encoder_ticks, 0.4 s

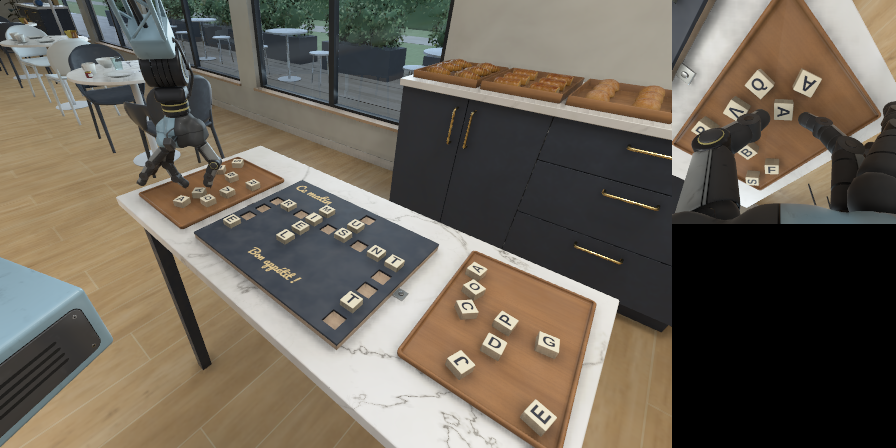R joints -13 43 11 106 -15 32 -79, 665 226 56, 0 -1 -100, -37 93 -1, 38, tips 0 -31 176, 30 124 157, 0 30 179, -30 125 157. Torso joints 546. Camera 58 -404 485, 76 29 -58, 36 -93 1
1905,2538,2168,3256,1881,2412,1149,38,0,-31,176,30,124,157,0,30,179,-30,125,157,546

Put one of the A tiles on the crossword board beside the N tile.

1905,2544,2168,3256,1881,2405,1150,38,0,-32,176,30,124,157,0,30,179,-30,125,157,546
